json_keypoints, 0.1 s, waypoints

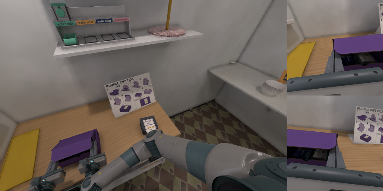R 538 180 107, 95 6 -32, 5 -100 -4, 2. L 520 388 109, 95 10 -31, 12 -99 4, 2. Base. Camera 134 -21 819, 71 -22 -67, -30 -96 0
{"right": {"points": [425.0, 172.2, 145.5, 537.9, 190.5, 107.4, 539.0, 168.7, 106.6]}, "left": {"points": [406.6, 376.0, 146.2, 521.3, 377.0, 109.5, 518.8, 398.7, 108.6]}, "base": [0.0, 0.0, 0.000]}

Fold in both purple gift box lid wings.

{"right": {"points": [424.7, 172.7, 144.9, 537.8, 190.0, 107.2, 538.8, 169.8, 106.4]}, "left": {"points": [406.4, 375.7, 145.4, 521.0, 377.6, 108.7, 518.7, 397.4, 107.9]}, "base": [0.0, -0.4, 0.001]}
